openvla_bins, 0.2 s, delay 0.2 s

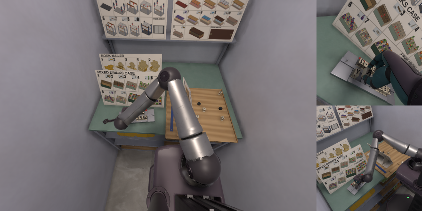R -229 80 856, -2 42 91, -9 -90 42, 9, tips 15 30 124, 15 63 124, 7 45 63, -10 42 56, -22 42 51. Base. Head 3 57. Camera 841, 0 -54 -84

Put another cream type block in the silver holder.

128 133 136 128 130 127 0 128 128 128 128 128 128 128 128 128 128 128 128 128 128 128 128 128 128 128 128
